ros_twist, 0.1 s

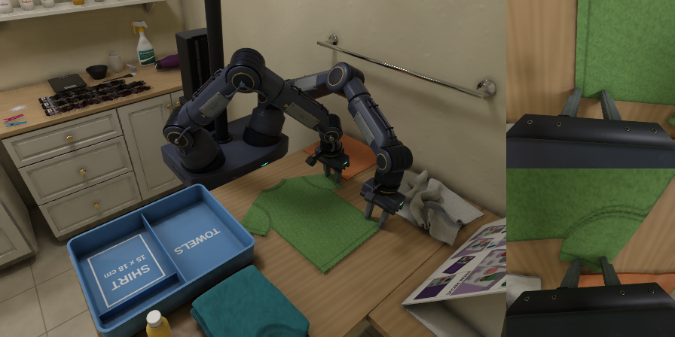R 422 171 16, 0 26 -97, -100 -3 -1, 35. L 638 118 14, 0 0 -100, -100 -3 0, 35. Base. Camera 964 -587 733, -63 48 -61, 60 80 0

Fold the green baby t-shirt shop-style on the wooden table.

right_twist: {linear: {x: 0.000, y: 0.000, z: 0.000}, angular: {x: 0.01, y: 0.02, z: 0.00}}
right_gripper: {position: 0.025}
left_twist: {linear: {x: -0.001, y: 0.000, z: 0.000}, angular: {x: -0.02, y: -0.06, z: 0.00}}
left_gripper: {position: 0.025}
cmd_vel: {linear: {x: 0.000, y: 0.000}, angular: {z: 0.00}}
